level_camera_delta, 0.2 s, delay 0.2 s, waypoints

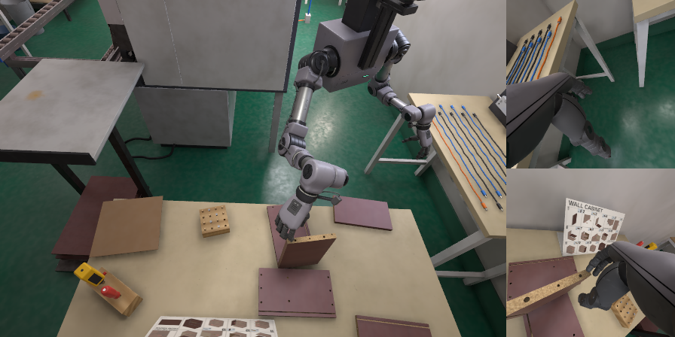R 167 782 349, 14 99 1, -70 11 -70, 45, tips 15 18 125, 23 77 126, 5 78 125, -13 77 122, -34 77 110. L 914 1028 947, -11 98 18, -53 -21 82, 96, tips 15 12 123, 26 -104 125, 5 -106 125, -16 -106 122, -40 -102 103. Base. Camera 1855, 3 79 61, 100 -3 0

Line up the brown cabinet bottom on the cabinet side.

R517503496498468504493t500501500i499497500m500497500r500498500l500498500 L500499500499499500500t500500500i500498499m500500500r500500500l500500500 B500500500
